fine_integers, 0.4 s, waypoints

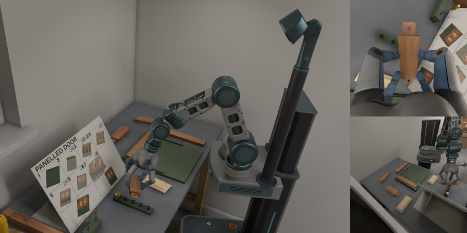R 499 232 910, 32 16 -93, 79 -59 17, 64, tips 0 -41 157, 43 0 157, 0 42 157, -42 0 157. Base. Camera 373 1263 1850, -1 -86 -51, -99 -5 10
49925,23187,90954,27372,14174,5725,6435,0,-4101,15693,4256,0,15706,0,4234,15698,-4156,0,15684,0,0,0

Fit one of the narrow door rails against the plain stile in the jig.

48259,17639,91860,30658,7003,6556,4978,0,-3389,15518,3123,0,15435,0,3075,15406,-3155,0,15441,0,0,2
